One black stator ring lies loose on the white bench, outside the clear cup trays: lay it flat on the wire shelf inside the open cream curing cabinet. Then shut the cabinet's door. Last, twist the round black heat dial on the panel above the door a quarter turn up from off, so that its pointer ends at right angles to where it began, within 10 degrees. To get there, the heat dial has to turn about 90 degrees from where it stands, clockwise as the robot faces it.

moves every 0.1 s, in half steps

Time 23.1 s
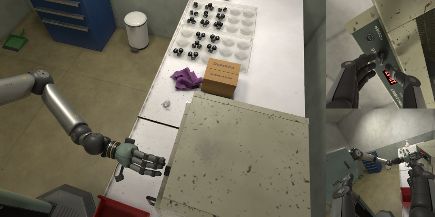C558 R409619205502507600596527496126t500425645i523574647m500574647r477574647e335643125 L494671301595500470515586549020t500520645i523481647m500482646r477482647e374663380

L523496493501500498500
L515498496
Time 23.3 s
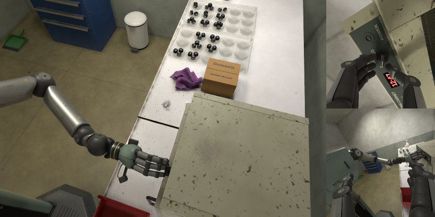C558 R409619205502507600596527496126t500425645i523574647m500574647r477574647e335643125 L497671301595500470516586549020t500520645i523481647m500482646r477482647e375665378

L505498498
hold
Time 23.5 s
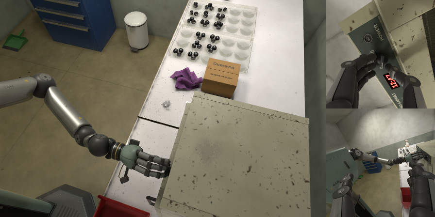C558 R409619205502507600596527496126t500425645i523574647m500574647r477574647e335643125 L498671300595500470516586549020t500520645i523481647m500482646r477482647e376665378

hold
Lt500499500i500502500m500501500r500502500
Lt500496500i500505500m500504500r500505500
